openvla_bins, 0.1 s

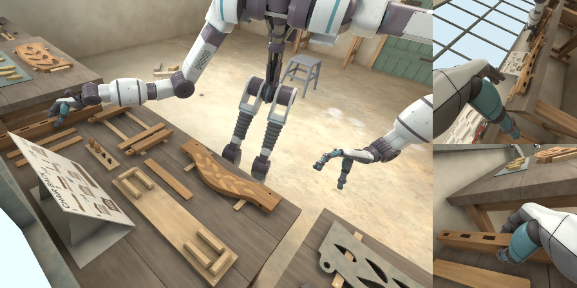R -811 -112 1157, -53 85 3, -74 -48 48, 31, tips 21 31 154, 34 82 155, 9 82 155. L 452 127 920, -61 79 -1, 76 58 29, 119, tips 21 14 152, 33 -129 154, 9 -130 154. Base. Camera 1465, 7 -76 -65

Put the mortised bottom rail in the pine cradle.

128 128 128 128 128 128 27 129 132 126 127 125 127 128 125 127 128 128 128 128 128 128 255 128 128 128 128 128 128 128 128 128 128 128 128
